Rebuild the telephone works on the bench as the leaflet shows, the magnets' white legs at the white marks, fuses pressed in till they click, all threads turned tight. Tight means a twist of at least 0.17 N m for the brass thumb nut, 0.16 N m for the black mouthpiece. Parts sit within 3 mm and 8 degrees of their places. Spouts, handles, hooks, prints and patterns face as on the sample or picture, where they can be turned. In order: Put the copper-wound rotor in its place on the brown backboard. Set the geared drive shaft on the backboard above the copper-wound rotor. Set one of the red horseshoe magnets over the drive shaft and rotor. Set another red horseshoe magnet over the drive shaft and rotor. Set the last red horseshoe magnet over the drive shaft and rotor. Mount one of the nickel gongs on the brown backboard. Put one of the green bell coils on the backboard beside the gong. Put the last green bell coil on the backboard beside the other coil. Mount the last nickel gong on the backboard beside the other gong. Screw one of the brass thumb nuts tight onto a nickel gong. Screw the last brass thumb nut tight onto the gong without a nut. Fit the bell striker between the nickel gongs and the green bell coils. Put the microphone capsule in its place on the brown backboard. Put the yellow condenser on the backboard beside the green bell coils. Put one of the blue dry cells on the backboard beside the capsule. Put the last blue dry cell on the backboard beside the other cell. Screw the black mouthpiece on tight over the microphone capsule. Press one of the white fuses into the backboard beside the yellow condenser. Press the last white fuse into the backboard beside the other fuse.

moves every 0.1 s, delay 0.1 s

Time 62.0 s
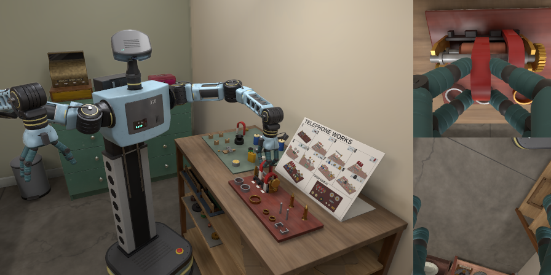C524 R379604437500600500568500573112t519434631i519566631m481566631r481434631e323570486 L565649518498600502534503406011t519512630i519485630m481486630r481513630e532586585

L499499502
hold
hold
L501501501t500472483i500544465m500543465
L502503501
L501508501
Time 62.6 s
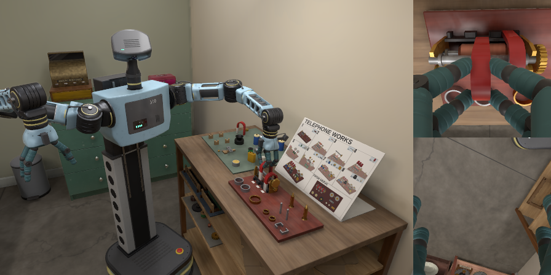C524 R379604437500600500568500573112t519434631i519566631m481566631r481434631e323570486 L565650518498600502534502406011t519512630i519485630m481486630r481513630e532586586

L500512501
L500515501
L500515501
L500515501
L499515502
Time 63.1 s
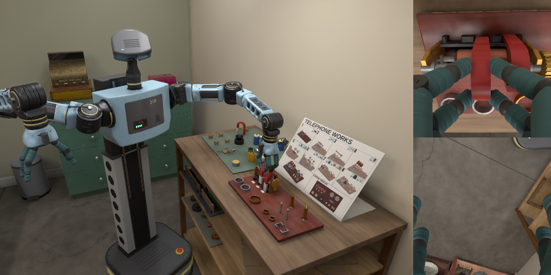C524 R379604437500600500568500573112t519434631i519566631m481566631r481434631e323570486 L565656518498600502534502406011t519512630i519485630m481486630r481513630e532588585

L499511502
hold
L500502501
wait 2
Lt500478489i500536477m500535477r500466478
Lt500492497i500514494m500513494r500487494
Lt500501500i500499500m500499500r500501500
Lt500503500i500497500m500497500r500503500
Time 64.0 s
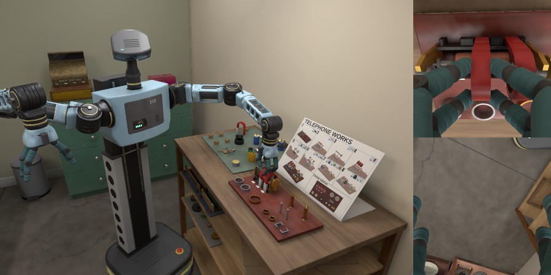C524 R379604437500600500568500573112t519434631i519566631m481566631r481434631e323570486 L565658518499600502534502406012t519513630i519484630m481485630r481514630e532590584

hold
hold
hold
hold
L499491501
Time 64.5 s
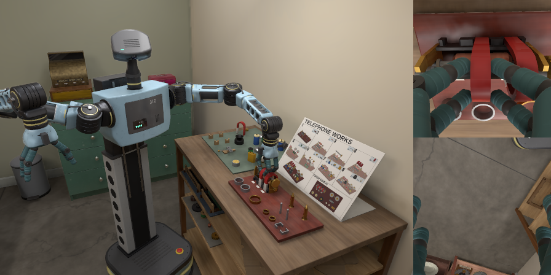C524 R379604437500600500568500573112t519434631i519566631m481566631r481434631e323570486 L565659518499600502534502406017t519515629i519482631m481483630r481516630e532590585

L499480503500499500500
L500468513500492499500
L499463526500483499500t500506500i500495500m500495500r500506500
L499471543501472499500t500520501i500482501m500482501r500519501
L499482556501463499500t500524502i500478501m500477501r500523501
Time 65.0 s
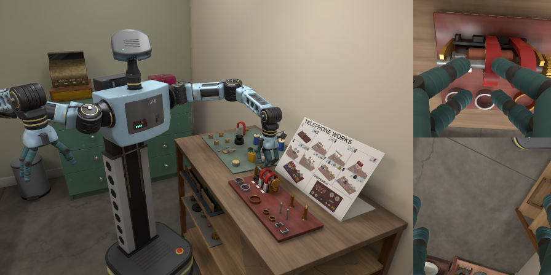C524 R379604437500600500568500573112t519434631i519566631m481566631r481434631e323570486 L565648523500600501545501411022t519518630i519480631m481481630r481519630e532586590

L499494564502457498500t500519501
L499499566502455498500t500510500r500512500
L499502566502455498500
L499502566501455497500
L498502567501455497500
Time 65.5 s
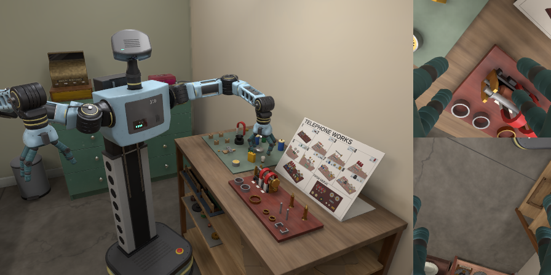C524 R379604438500600500568500573112t519434631i519566631m481566631r481434631e323570486 L564646550502600503590500456065t519541631i519460632m481460631r481540631e530585615

L498503567501455497500
L498503567501455497500
L499503566501455497500
L499502566500455496500
L498502566500455496500e465517539
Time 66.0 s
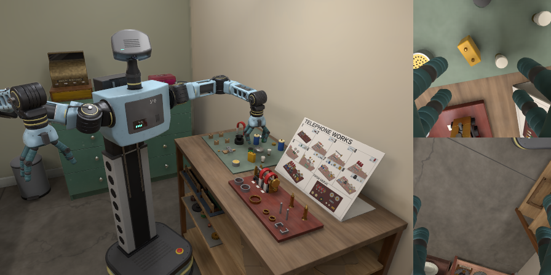C524 R379604438500600500568500573112t519434631i519566631m481566631r481434631e323570486 L563647579504600506597495523065t519541631i519460632m481459631r481541631e519591638

L498502567500454496500e463520536
L498502567500455496500e463521531
L498503567500455496500
L498503566499455495500
L498503566499455495500
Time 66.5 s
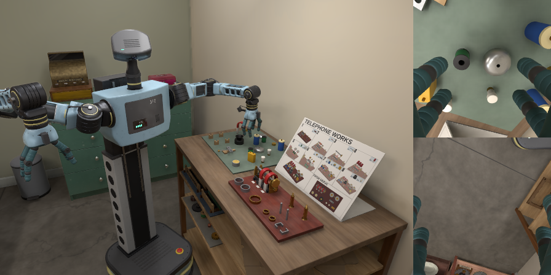C524 R379604438500600500568500573112t519434631i519566631m481566631r481434631e323570486 L561648608506600508561490579065t519541631i519460632m481459631r481541631e502599653

L498502566499455495500e464515517
L498502566499455495500e468513513
L498502566499455494500e470514510
L499503567499455494500e473511508
L499503566498455494500e476510506
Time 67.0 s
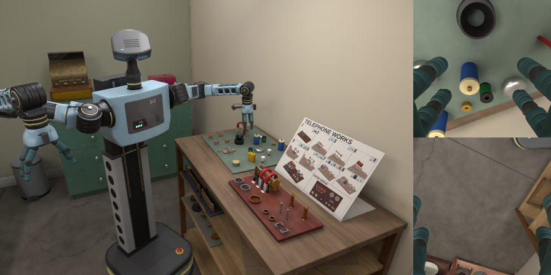C524 R379604438500600500568500573112t519434631i519566631m481566631r481434631e323570486 L560649637508599510496491599065t519541631i519460632m481459631r481541631e487605660

L499502566498455494500e480509504
L498502565498456493500e483507503
L498504560498459494500e488507501
L499506551499465494500e493507500
L499510537499474496500e495505500
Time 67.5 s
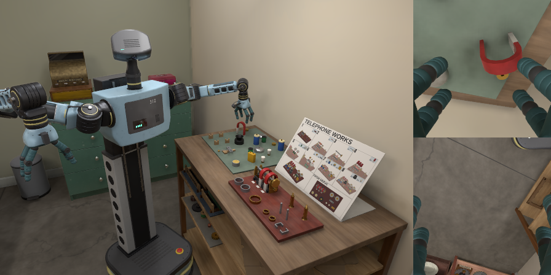C524 R379604438500600500568500573112t519434631i519566631m481566631r481434631e323570486 L558651665510599511436498577065t519541631i519460632m481459631r481541631e478609661

L499512523500484497500
L499509512500492499500
hold
L500501501
hold
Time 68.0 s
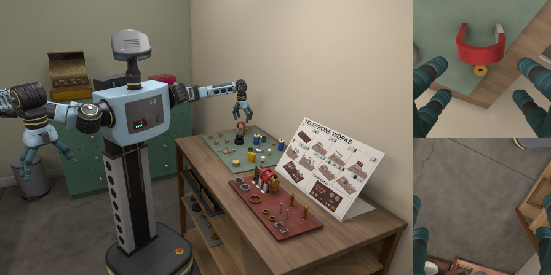C524 R379604438500600500568500573112t519434631i519566631m481566631r481434631e323570486 L558654673511599513422500563065t519541631i519460632m481459631r481541631e477611661

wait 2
L500501499
L500504498
L500510498
L499515499
L499517500
L499516500
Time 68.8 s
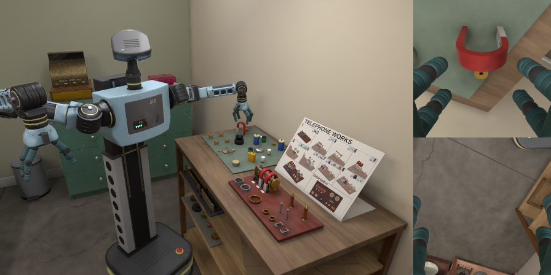C524 R379604438500600500568500573112t519434631i519566631m481566631r481434631e323570486 L558657672510599513422500563065t519541631i519460632m481459631r481541631e477611661

L500511499
hold
hold
Lt500495500i500504500m500504500r500495500
hold
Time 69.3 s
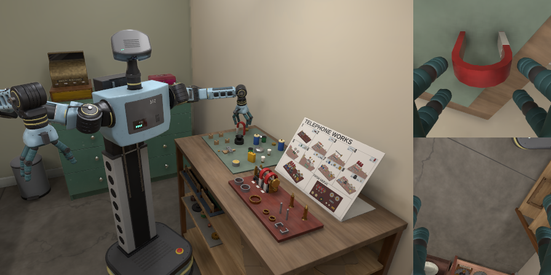C524 R379604438500600500568500573112t519434631i519566631m481566631r481434631e323570486 L558662672510599513422500563065t519541631i519460632m481459631r481541631e476612661

Lt500495500m500504500
Lt500495500i500505500m500505500r500495500
Lt500495500i500505500m500505500r500495500
Lt500495500m500505500r500495500
Lt500501500i500501500m500505500r500495500
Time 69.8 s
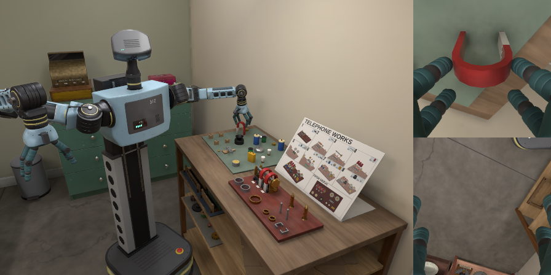C524 R379604438500600500568500573112t519434631i519566631m481566631r481434631e323570486 L558662672511599513422500563053t519534631i519465632m481465631r481535631e476612661

Lt500501500m500505500r500495500
Lm500505500r500495500
Lm500506500r500495500
Lm500506500r500495500
Lm500506500r500494500
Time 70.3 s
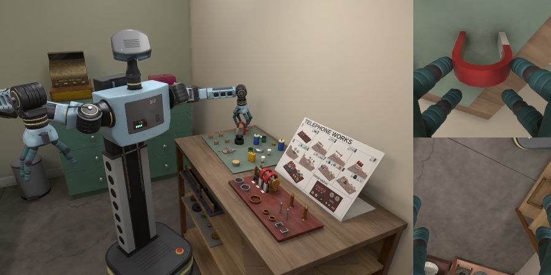C524 R379604438500600500568500573112t519434631i519566631m481566631r481434631e323570486 L558662672511599513422500563053t519534631i519465632m481472632r481528631e476612661

Lm500506500r500494500
Lm500506500r500494500
Lm500506500r500494500
Lm500506500r500494500
Lm500506500r500494500
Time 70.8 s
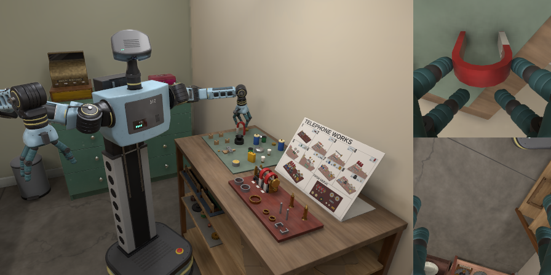C524 R379604438500600500568500573112t519434631i519566631m481566631r481434631e323570486 L558662672511599513422500563053t519534631i519465632m481480632r481520631e476612661

Lm500506500r500494500
Lm500506500r500494500
Lm500506500r500494500
Lm500506500r500494500
Lm500506500r500494500
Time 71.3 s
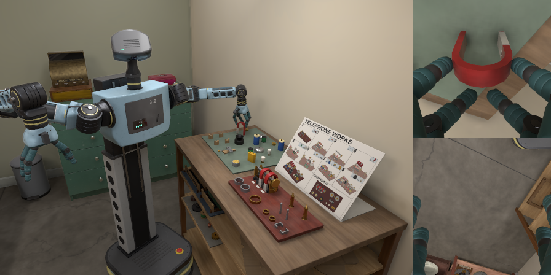C524 R379604438500600500568500573112t519434631i519566631m481566631r481434631e323570486 L558662672511599513422500563053t519534631i519465632m481488632r481512631e476612661

Lm500506500r500494500
Lt500497500i500505499m500505498r500496498
Lt500490498i500516497m500513493r500487493
Lt500483496i500526493m500521486r500479487
Lt500482495i500528492m500523485r500477485
Lt500481496i500529492m500523486r500476486
Lt500482496r500477486
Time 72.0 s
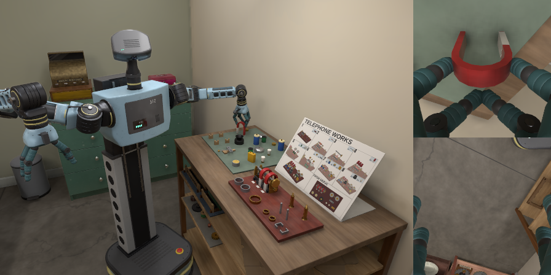C524 R379604438500600500568500573112t519434631i519566631m481566631r481434631e323570486 L558662672511599513422500563048t519532630i519467631m481495630r481505630e476612661

Lm500523486
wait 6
L501490500e501501499
L501480498500502500500
L500468490501510501500
L499463481502519503500
L499466470504530505500e508490501
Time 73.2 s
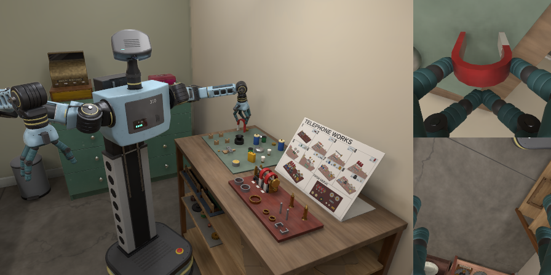C524 R379604438500600500568500573112t519434631i519566631m481566631r481434631e323570486 L558655671511599513426500568048t519531630i519467631m481495630r481505630e477611661

L499474463505538507500
L499483459505543507500
L499489458504544508500
L499493458504544508500e512493498
L499494458504544508500e512492498
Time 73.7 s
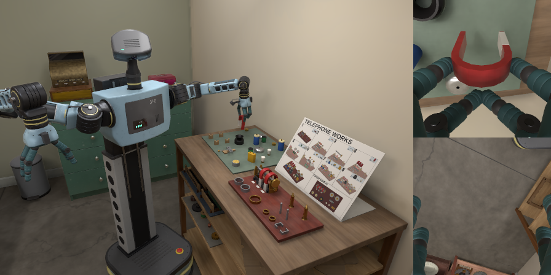C524 R379604438500600500568500573112t519434631i519566631m481566631r481434631e323570486 L559645654509599514477489597048t519531630i519467631m481495630r481505630e480606661

L499494458503544507500e514485498
L498493458503544507500
L498493458503544508500
L498493458503544508500
L499494458503544508500e521493492
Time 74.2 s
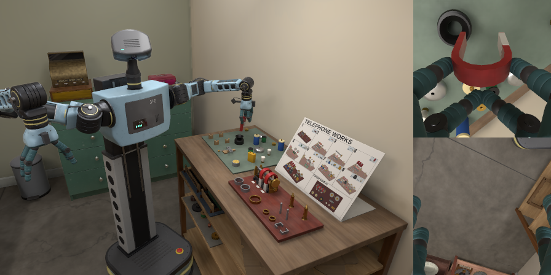C524 R379604438500600500568500573112t519434631i519566631m481566631r481434631e323570486 L559643636507599514544484588048t519531630i519467631m481495630r481505630e486600661

L499494458502544507500e521495491
L499493459502544507500e523494489
L498493459502544507500e523493488
L498493459502544508500e525493486
L498493459502544508500e525494484
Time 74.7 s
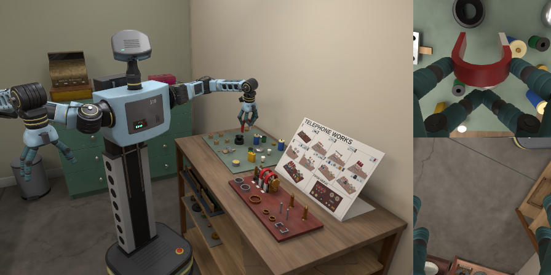C524 R379604438500600500568500573112t519434631i519566631m481566631r481434631e323570486 L559640617505599514591490540048t519531630i519467631m481495630r481505630e496597657

L499493458502544508500
L499493459502544507500
L498494459501544507500
L498493459501544507500
L498493459501543508500
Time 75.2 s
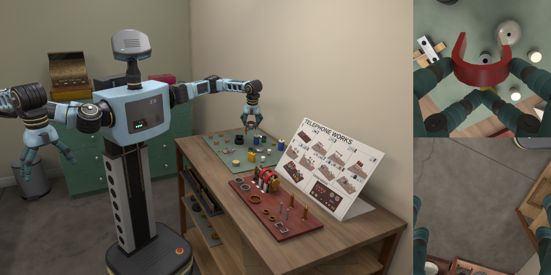C524 R379604438500600500568500573112t519434631i519566631m481566631r481434631e323570486 L559638599502599514596502473048t519531630i519467631m481495630r481505630e508594649

L498493459501543508500
L498494459501544508500
L498493458500544507500
L498493459500544507500
L498493459500544508500e518489468
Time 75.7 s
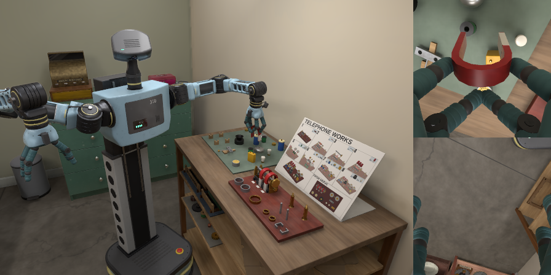C524 R379604438500600500568500573112t519434631i519566631m481566631r481434631e323570486 L560635580500599515558512419048t519531630i519467631m481495630r481505630e519591638

L498493460500544508500
L499492459499544508500
L498494459499544507500
L498495459499544507500
L498497460499544507500
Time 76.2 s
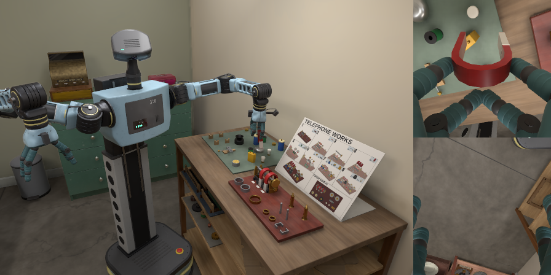C524 R379604438500600500568500573112t519434631i519566631m481566631r481434631e323570486 L560633561498599515492515401048t519531630i519467631m481495630r481505630e527586623

L498499460499544508500
L498502460498544508500
L498506459498543508500
L499513460498543508500e504499460
L499520462498541507500
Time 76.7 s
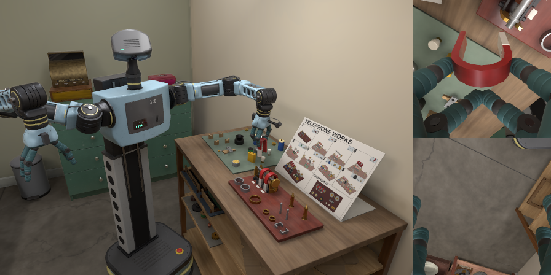C524 R379604437500600500568500573112t519434631i519566631m481566631r481434631e323570486 L560634543495599516431508428048t519531630i519467631m481495630r481505630e532585607

L499530469498534506500
L498536477498525504500
L499535488498515502500
L500529496
L500517501
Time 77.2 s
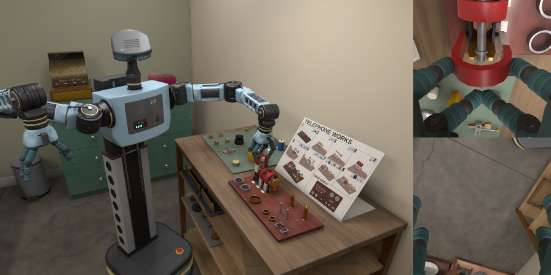C524 R379604437500600500568500573112t519434631i519566631m481566631r481434631e323570486 L560648531494599516407500463048t519531630i519467631m481495630r481505630e533589593

hold
hold
hold
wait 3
L499499502
hold
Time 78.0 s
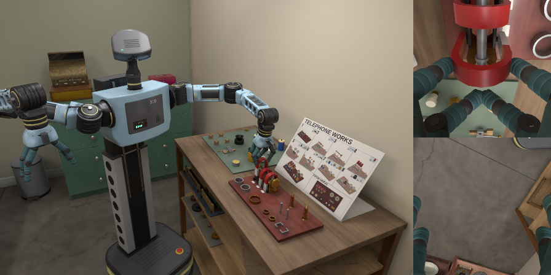C524 R379604437500600500568500573112t519434631i519566631m481566631r481434631e323570486 L560651531495599515407501464048t519531630i519467631m481495630r481505630e533590593

hold
hold
L500501502
L500503502
L500506502
L499509502
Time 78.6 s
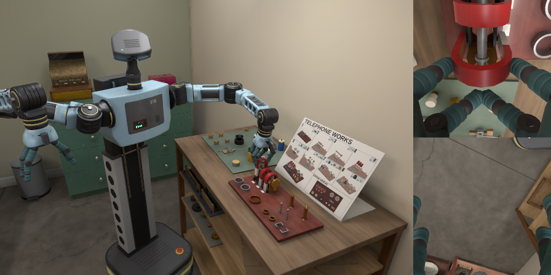C524 R379604437500600500568500573112t519434631i519566631m481566631r481434631e323570486 L560652532495599515407501464048t519531630i519467631m481495630r481505630e533591594

L499511501
L499511501
L500511501
L500511501
L499512501
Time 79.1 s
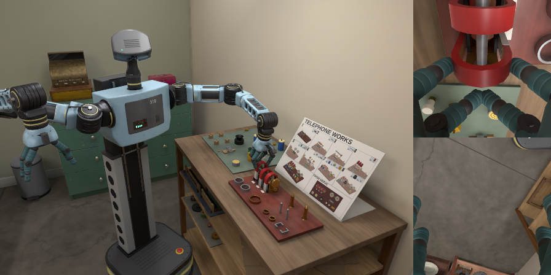C524 R379604437500600500568500573112t519434631i519566631m481566631r481434631e323570486 L560656532495599515407501464048t519531630i519467631m481495630r481505630e533592594

L499512501
L500509501
hold
L500502502500501500500
hold
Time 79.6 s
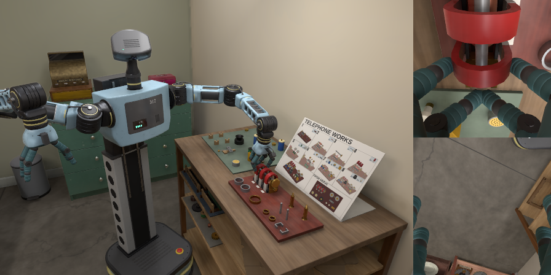C524 R379604437500600500568500573112t519434631i519566631m481566631r481434631e323570486 L560660532495599515407501464048t519531630i519467631m481495630r481505630e533594593

hold
Lt500487497i500522494m500518490r500482490
Lt500495499i500508499m500506497r500494497
Lt500501500i500499500m500499500r500501500
Lt500503500i500497500m500497500r500503500
Lt500505500i500495500m500495500r500505500
Lt500515500i500485500m500474500r500526500
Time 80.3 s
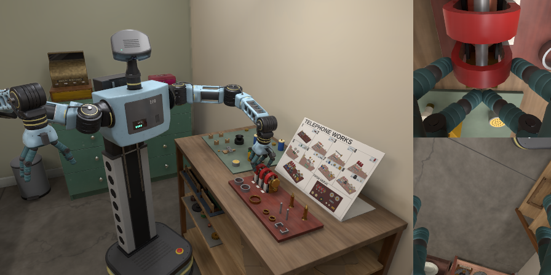C524 R379604437500600500568500573112t519434631i519566631m481566631r481434631e323570486 L560660532495599515407501464053t519534630i519465631m481493631r481507630e533594593

L499500501t500516501m500470501r500530501
Lt500508500i500493500m500473500
Lt500497501i500503500
Lt500491500i500508500
Lr500503500
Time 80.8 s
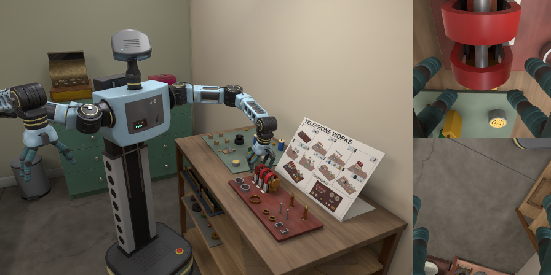C524 R379604437500600500568500573112t519434631i519566631m481566631r481434631e323570486 L560661532495599515407501464077t519547631i519454631m481464631r481536631e533594593

Lm500499500
hold
hold
L500491501
L500481503
L502470512
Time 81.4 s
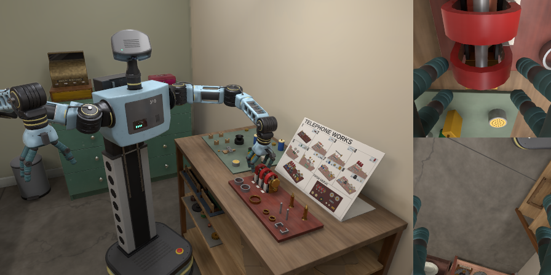C524 R379604437500600500568500573112t519434631i519566631m481566631r481434631e323570486 L560660532495599515407501464063t519540631i519460631m481461631r481538631e533594593

L505466524499499500500
L510473540499497499500
L514485553498496499500
L516496561498496499500
L516502564498497499500
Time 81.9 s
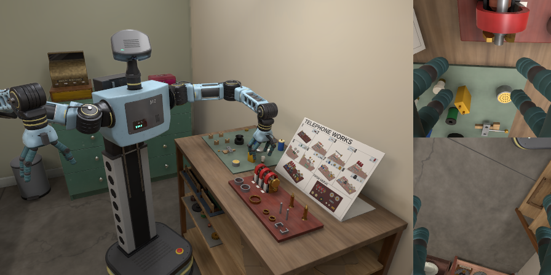C524 R379604437500600500568500573112t519434631i519566631m481566631r481434631e323570486 L562649544496599514408501462063t519540631i519460631m481461631r481539631e532590606

L516504564499497499500
L516505564499496499500
L516505564498496500500
L516505564498496499500
L516504564498496499500
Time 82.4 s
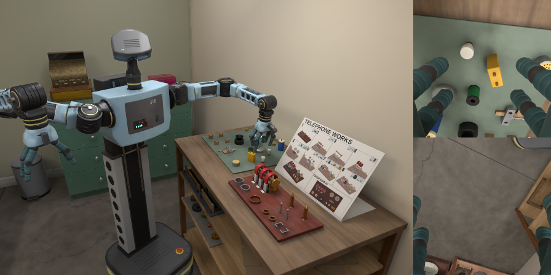C524 R379604437500600500568500573112t519434631i519566631m481566631r481434631e323570486 L569650572497599510410501457063t519540631i519460631m481461631r481539631e525592628

L516504564499496499500
L516505564499496499500
L515505564498496499500
L516505564498496499500
L515504564498496499500
